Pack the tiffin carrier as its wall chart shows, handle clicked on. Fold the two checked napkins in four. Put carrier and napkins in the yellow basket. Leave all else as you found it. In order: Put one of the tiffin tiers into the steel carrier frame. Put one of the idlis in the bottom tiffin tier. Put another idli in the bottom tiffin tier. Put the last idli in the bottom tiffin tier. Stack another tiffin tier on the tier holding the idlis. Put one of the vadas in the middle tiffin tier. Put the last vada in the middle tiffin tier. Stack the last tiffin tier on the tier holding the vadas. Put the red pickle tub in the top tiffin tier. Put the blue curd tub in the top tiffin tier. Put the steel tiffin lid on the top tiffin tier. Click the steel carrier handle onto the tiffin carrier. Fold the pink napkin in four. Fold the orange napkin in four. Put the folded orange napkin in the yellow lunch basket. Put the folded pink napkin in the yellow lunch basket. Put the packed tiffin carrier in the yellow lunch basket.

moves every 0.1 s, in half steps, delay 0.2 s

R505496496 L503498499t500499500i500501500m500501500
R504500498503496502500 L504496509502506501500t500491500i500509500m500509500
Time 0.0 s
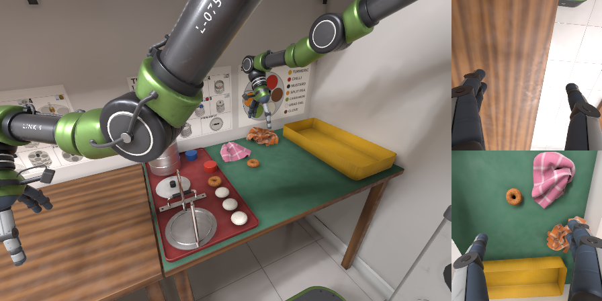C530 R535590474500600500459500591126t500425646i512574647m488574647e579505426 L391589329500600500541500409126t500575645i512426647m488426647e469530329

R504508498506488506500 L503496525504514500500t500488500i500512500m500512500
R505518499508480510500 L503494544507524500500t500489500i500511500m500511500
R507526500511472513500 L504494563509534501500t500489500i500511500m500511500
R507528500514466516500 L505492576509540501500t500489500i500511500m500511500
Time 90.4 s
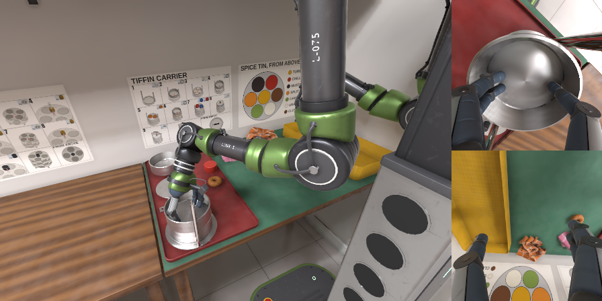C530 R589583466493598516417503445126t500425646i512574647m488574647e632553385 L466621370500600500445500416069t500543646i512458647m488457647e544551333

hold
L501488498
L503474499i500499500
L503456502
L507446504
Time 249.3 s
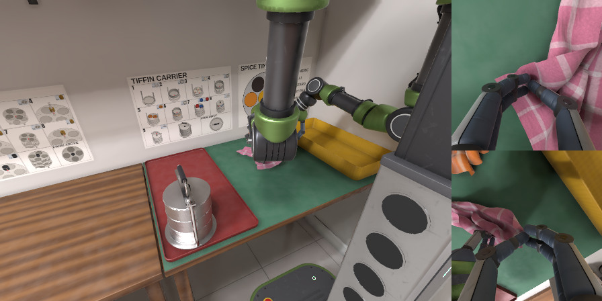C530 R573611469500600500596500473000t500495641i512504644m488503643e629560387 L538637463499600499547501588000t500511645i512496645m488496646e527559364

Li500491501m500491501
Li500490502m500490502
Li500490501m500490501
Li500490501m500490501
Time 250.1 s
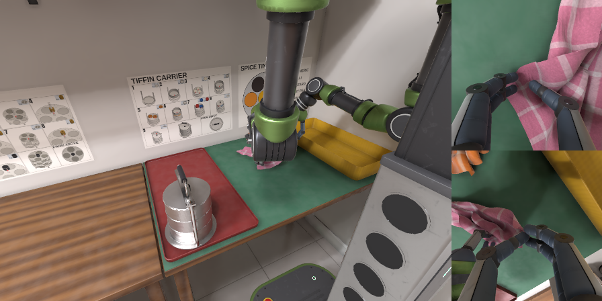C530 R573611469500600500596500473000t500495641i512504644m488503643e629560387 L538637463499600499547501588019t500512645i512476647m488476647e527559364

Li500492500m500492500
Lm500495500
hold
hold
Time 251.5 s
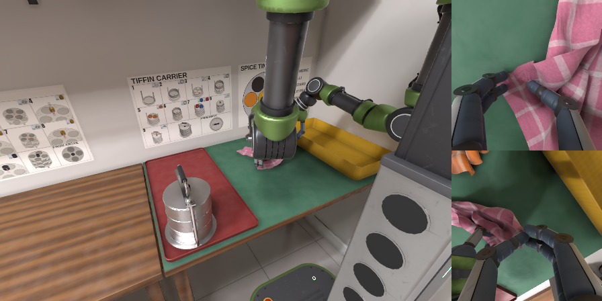C530 R573611469500600500596500473000t500495641i512504644m488503643e629560387 L539637464499600498547503588031t500510644i512462647m488461647e527558366

hold
L501504494
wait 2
Li500507500m500507500
Li500511500m500511500
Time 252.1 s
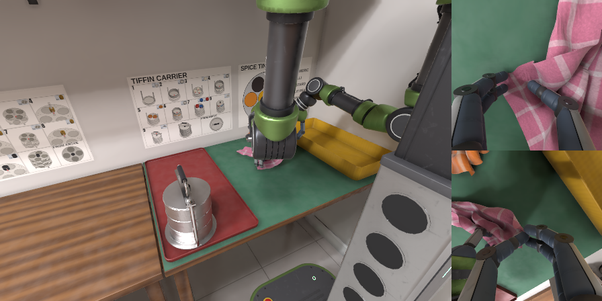C530 R573611469500600500596500473000t500495641i512504644m488503643e629560387 L539637464499600497547503588031t500510644i512462647m488462647e527559366

Li500511500m500511500
L502506497i500511500m500511500
Li500510500m500511500
hold
Lm500510499
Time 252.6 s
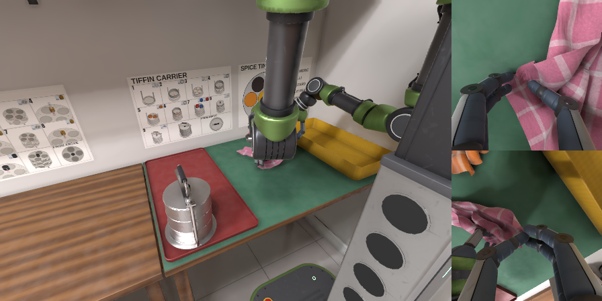C530 R573611469500600500596500473000t500495641i512504644m488503643e629560387 L539637463499600497547503588024t500511645i512472647m488469647e527559366

hold
hold
Li500511498m500509500
Li500512497m500515496
Li500512497
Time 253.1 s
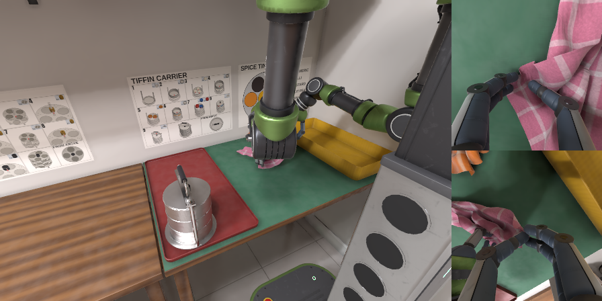C530 R573611469500600500596500473000t500495641i512504644m488503643e629560387 L539637463499600497547503588019t500511645i512478647m488471648e527558366

Li500512497m500515496
Li500511497m500512497
Lm500511497
Lm500511497
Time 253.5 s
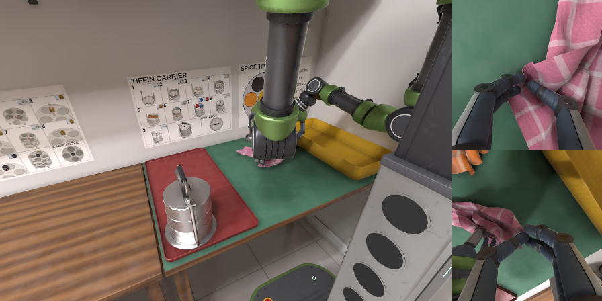C530 R573611469500600500596500473000t500495641i512504644m488503643e629560387 L539637464499600497547503588005t500510644i512491644m488485644e527558366

Lm500511496
hold
hold
hold
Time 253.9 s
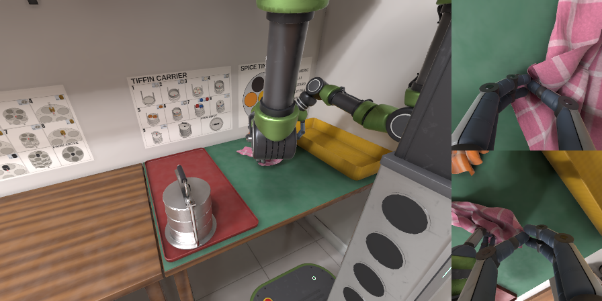C530 R573611469500600500596500473000t500495641i512504644m488503643e629560387 L539637464499600498547503588000t500510644i512497643m488496641e527558366

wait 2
R500496496 L502494497t500512501i500480504m500477507
R501492491 L501482494500500500500t500523501i500467504m500464507
R502484482 L501466491503500499500t500526501i500471504
R502478473 L497456486508500498500t500513500i500487501m500486501
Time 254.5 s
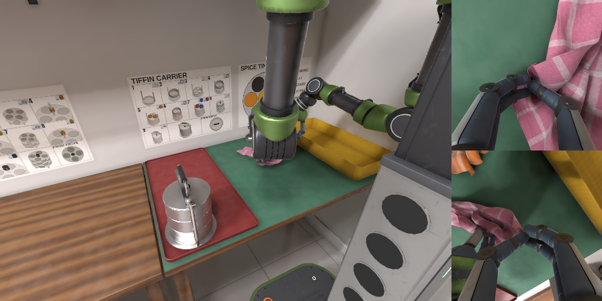C530 R573611469500600500596500473000t500495641i512504644m488503643e629560387 L539637463499600497547503588000t500511644i512495643m488497641e527559366

R504474463 L491462473512498496500t500501500i500499500m500500499
R504472455 L486472458516494493500t500496500
R502470450 L480484448517492492500t500496500i500502500
R502468450 L480492445517490492500m500502500
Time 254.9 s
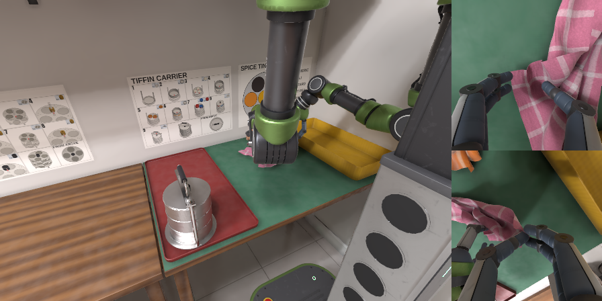C530 R574608466500600500596500473000t500495641i512504644m488503643e631560384 L539632462500600501547499588047t500533645i512470647m488469647e527560361

R502468450 L478494444519490493500
R502470450 L480496445519490493500
R502470450 L479496443519490493500
R502472450 L481496444517492492500
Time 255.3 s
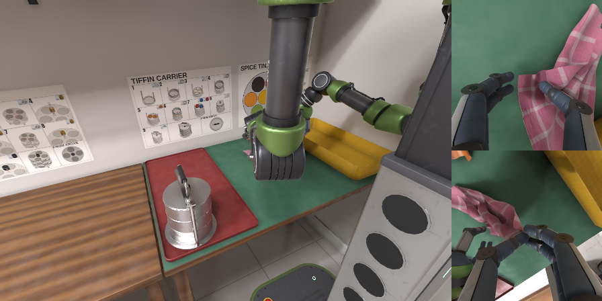C530 R574603458500600500596500473000t500495641i512504644m488503643e634560379 L535630454505599511542488590041t500529646i512471647m488472646e526561347

R503476460 L484498453514492492500
R503482469 L489498465510494495500
hold
R501494491 L496500491
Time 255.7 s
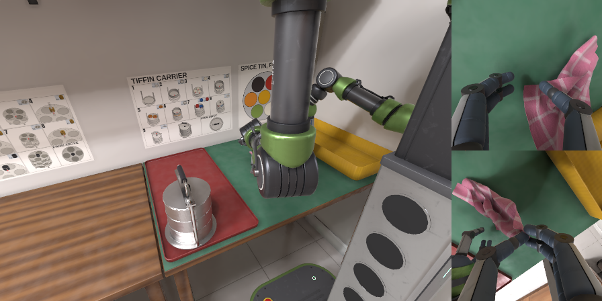C530 R575598450500600500596500473000t500495641i512504644m488503643e638558374 L532629445508597521537478590041t500529646i512471647m488472646e527560334

hold
hold
hold
hold
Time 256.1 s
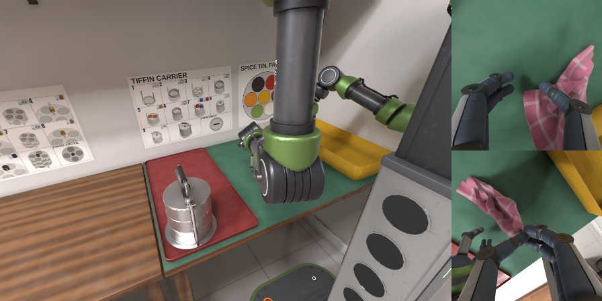C530 R575597448500600500596500473000t500495641i512504644m488503643e640558373 L531629443509597523535475590041t500529646i512471647m488472646e528559330

hold
hold
R499500497
hold
hold
R501500498
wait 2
R501494498 L506500494501502494500
R501490498 L512500491503502488500
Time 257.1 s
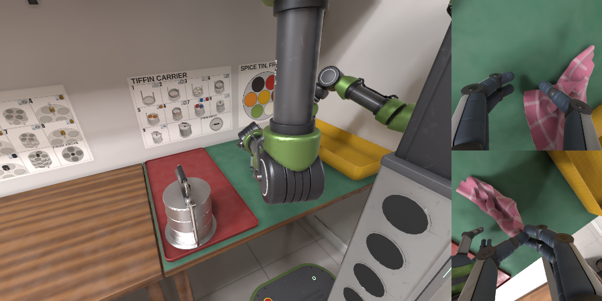C530 R575597448500600500596500473000t500495641i512504644m488503643e640558373 L531629443509597523535475590041t500529646i512471647m488472646e528559330

R501482498 L518502485503502480500
R501478498 L525502482502502473500
R501474498 L526502481502504471500
R500474500 L528502482503504469500
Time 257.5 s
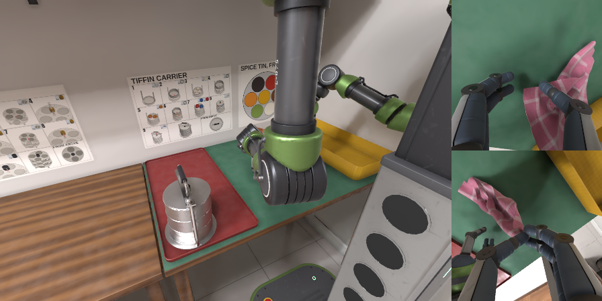C530 R575595448500600500596500473000t500495641i512504644m488503643e639558373 L533629441516596524534472590041t500529646i512471647m488472646e528559330

R500474500 L528500482503504469500
R500476500 L528502482503504469500
R499480497 L523500486502504473500
R499484497 L516500489501502479500
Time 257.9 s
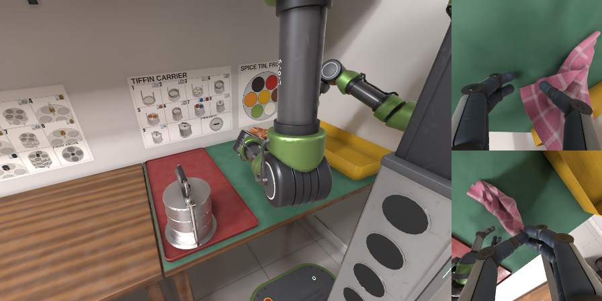C530 R575591448500600500596500473000t500495641i512504644m488503643e639558374 L538630438533591524530465589041t500529646i512472647m488472646e529559328

hold
L505498496
R501498498
hold
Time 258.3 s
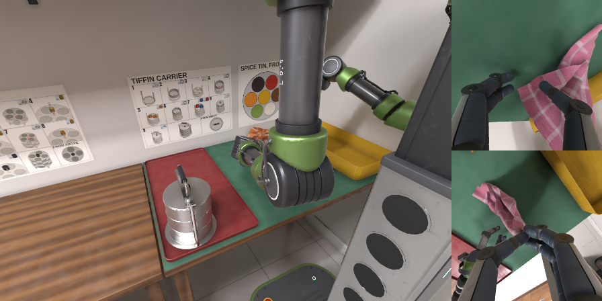C530 R574589448500600500596500473000t500495641i512504644m488503643e638559375 L541630437543587524527461588041t500529646i512472647m488472646e530559329

L501500498
hold
L504500498501498498500t500495500i500506500m500505500
L508500495500494496500
L511500493501490491500t500499500i500501500m500500501
L515498491500486488500t500494498i500505498m500504499
L521498489501482487500t500499500i500501500m500501500
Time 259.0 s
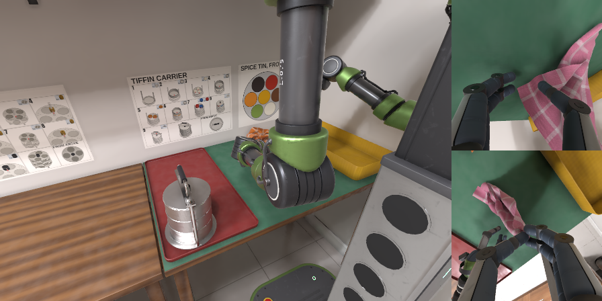C530 R574589448500600500596500473000t500495641i512504644m488503643e638559375 L542630437544586525526461588034t500526645i512475647m488475646e530559328

L522498487502480485500t500493498i500506498m500506498
L523498489502480485500t500488496i500510497m500510497
L523498489500480484500t500502501i500499501m500500501
L523498489500480484500
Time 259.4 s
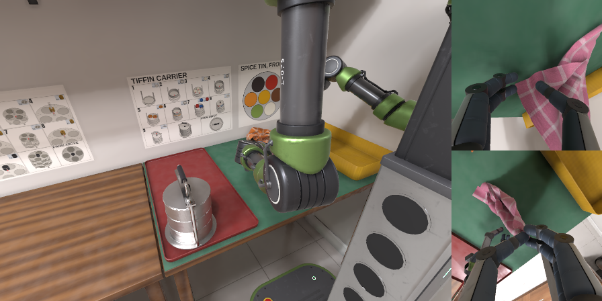C530 R574589448500600500596500473000t500495641i512504644m488503643e638559375 L545629435548583530515459590028t500523645i512478646m488477646e530558325

L523496489500480484500t500508503i500494502
L523498489502480482500
L523498489503480483500
L522498490502480485500
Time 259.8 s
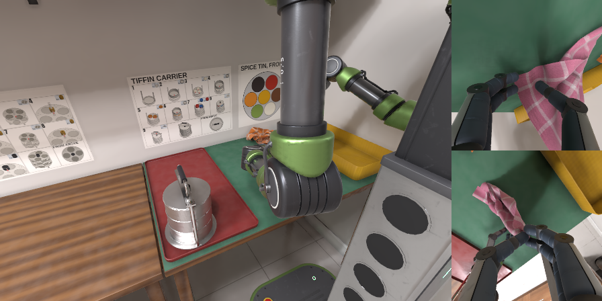C530 R574589448500600500596500473000t500495641i512504644m488503643e638559375 L549629434552578536501458591028t500523645i512478647m488478647e530557320

L522498487500480484500
L522500490500480484500
L523502493502480485500
L529510494500484488500
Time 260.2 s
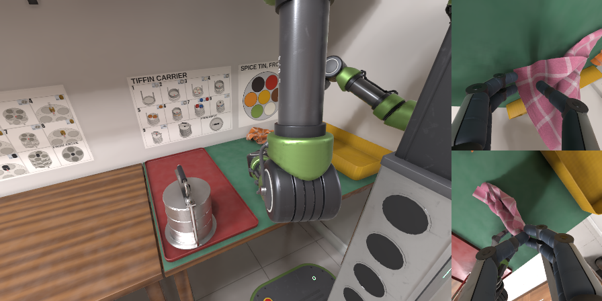C530 R574589448500600500596500473000t500495641i512504644m488503643e638559375 L552629432554573542486458590029t500524646i512477647m488478647e527556316

L537518497
L538522500
L532520501
L522514502
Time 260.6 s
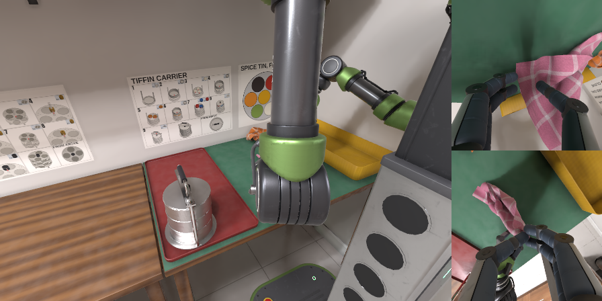C530 R574589448500600500596500473000t500495641i512504644m488503643e638559375 L557630432555568548475459588029t500524646i512477647m488478647e523555316

hold
hold
L503500499
hold
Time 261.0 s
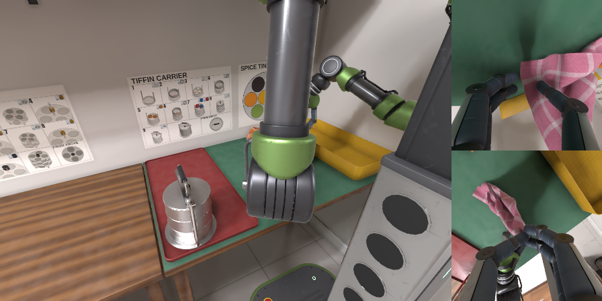C530 R574589448500600500596500473000t500495641i512504644m488503643e638559375 L561633432555568548474459588029t500524646i512477647m488478647e520556318

hold
hold
L500500504t500495500i500504500m500505500
L500498507i500505500m500506500
L498498511t500494500i500505500m500506500
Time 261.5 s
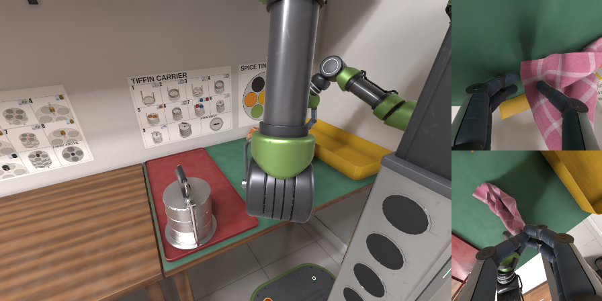C530 R574589448500600500596500473000t500495641i512504644m488503643e638559375 L561633432555568548474459588029t500524646i512477647m488478647e520556318

L500498512t500494500i500505500m500506500
L500500512t500495500i500505500m500506500
L500500512t500494500i500505500m500506500
Lt500494500i500505500m500506500
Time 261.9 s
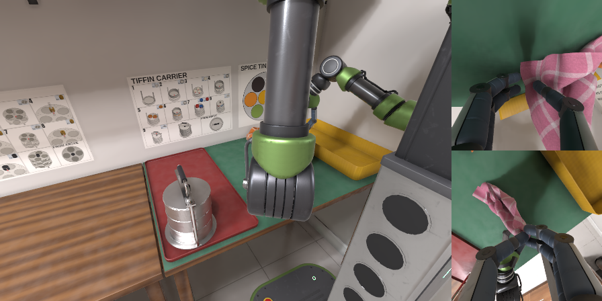C530 R574589448500600500596500473000t500495641i512504644m488503643e638559375 L561633434555568548474459588017t500518646i512482647m488484647e521556319

Lt500494500i500505500m500506500
Lt500494500i500505500m500506500
Lt500494500i500505500m500507500
Lt500494500i500505500m500507499
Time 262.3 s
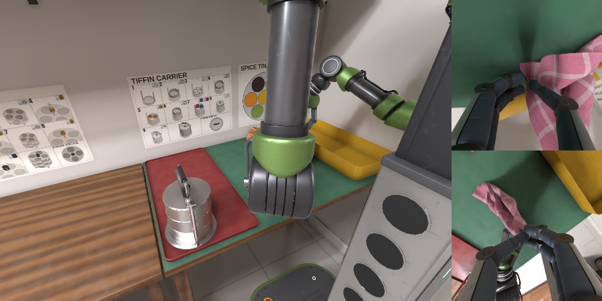C530 R574589448500600500596500473000t500495641i512504644m488503643e638559375 L561633435555568548474459588004t500511646i512488647m488491647e521557321

Lt500494500i500505500m500506499
Li500506500
Lt500498498i500507499
Lt500492497i500505498m500507497
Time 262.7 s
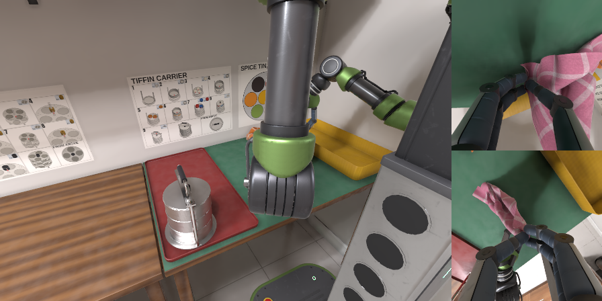C530 R574589448500600500596500473000t500495641i512504644m488503643e638559375 L561633435555568548474459588000t500507647i512492647m488494648e521557321

Lt500484492i500511494m500514493
Lt500476487i500516491m500519490
L500500500t500475485i500518490m500521489
hold
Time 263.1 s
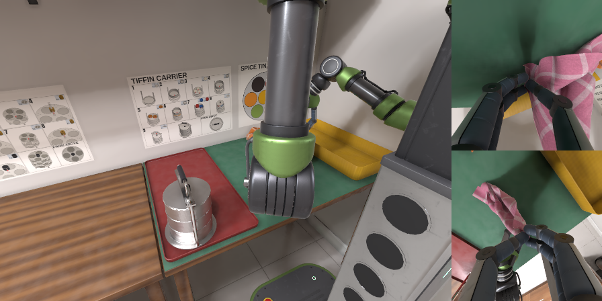C530 R574589448500600500596500473000t500495641i512504644m488503643e638559375 L561633435555568548474459588000t500506647i512494648m488495648e521557321

hold
hold
hold
R500498500501502503500 L494488499502504504500
R500496500501504505500 L487480499502510508500
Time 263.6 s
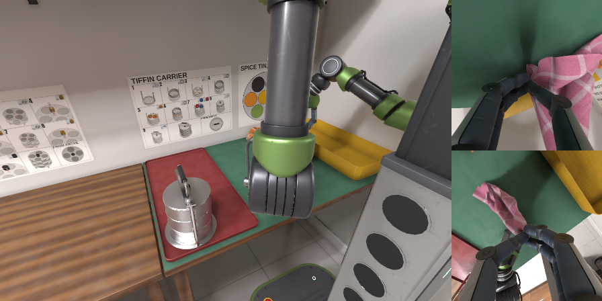C530 R574589448500600500596500473000t500495641i512504644m488503643e638559375 L561633436555568548474459588000t500504646i512495647m488497648e521557321

R499494502503506507500 L478470498502514513500
R499494502504506509500 L473468498502516515500
R497494501505508510500 L470464496503516518500
R497494501504508512500 L465460495503518518500
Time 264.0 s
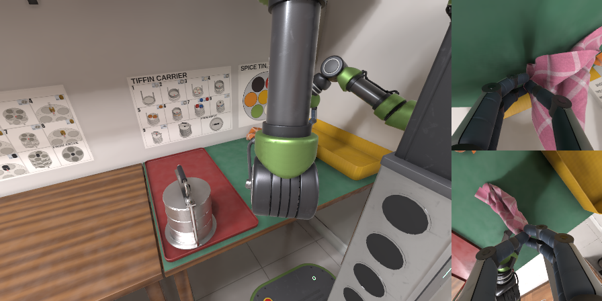C530 R574588448498600501596502471000t500495641i512504644m488503643e639558374 L559630436555570547479457588000t500504646i512495647m488497648e523557319

R497492501506510513500 L464458494502520520500
R498492503506510513500 L461456495501522522500
R497490505506510513500 L463456496503522523500
R496488507506508513500 L463456496503522523500
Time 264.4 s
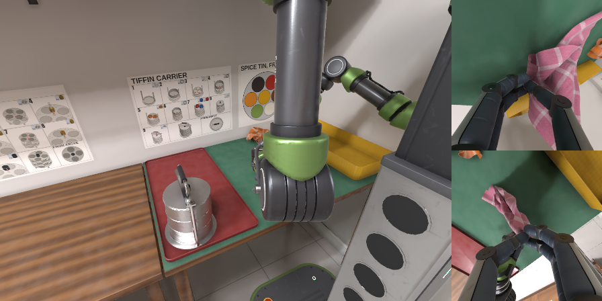C530 R574587448492600503594509467000t500495641i512504644m488503644e640558371 L554624435552574543493454589000t500504646i512495646m488497648e526556317

R494486506505508515500 L462452498504518521500
R493484507505510515500m500491496 L458446500502514520500
R493480512504510516500 L454438502502506520500
R492478514503510518500 L451428503502498520500i500516492
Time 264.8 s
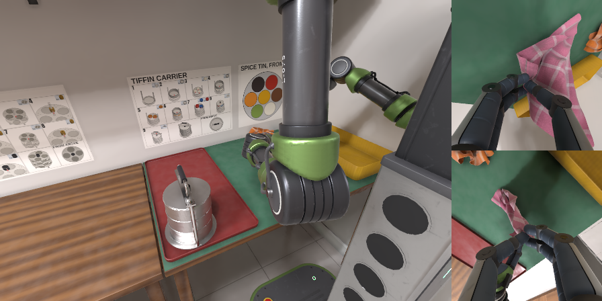C530 R573586449484598507591517462000t500495641i512504644m488503644e641557368 L547616435547580538509453588000t500504646i512496646m488497648e530555316

R491476515504510521500t500512494 L449420506502492520500
R491472515503512523500 L448416508503488518500t500477487
R491470518503512523500i500489495 L447414510503486518500
R490470520503512523500 L447414510501486517500
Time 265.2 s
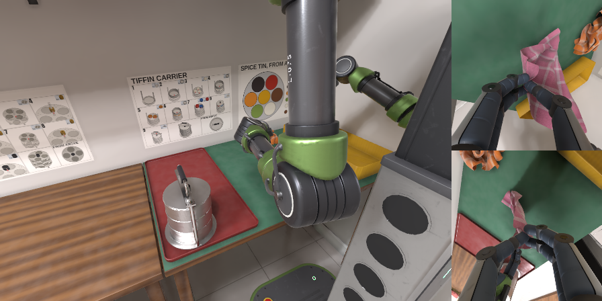C530 R571582452475596510586527458000t500495641i512504644m488503644e641556366 L539605435538584538516453587000t500504646i512496646m488497648e533555315

R490470520504510521500 L449414511501486517500
R490470520504510521500 L452412513503486518500
R488464523503510518500 L455410517501488517500
R485458528 L460408520502492513500
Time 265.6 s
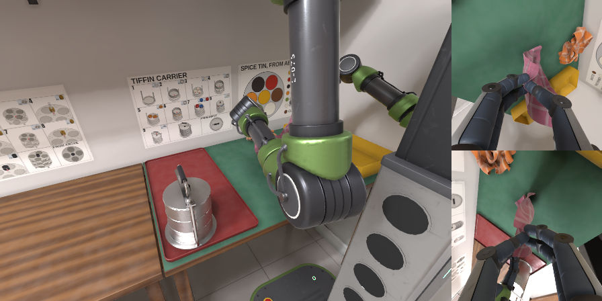C530 R569577455464592514579538453000t500496641i512504644m488503644e640556365 L530591437527587542513454588000t500504646i512496646m488496648e534555315

R485450533500504507500 L464408525
R484448535 L471408529
R486452534 L476418528
R489462526 L484434523
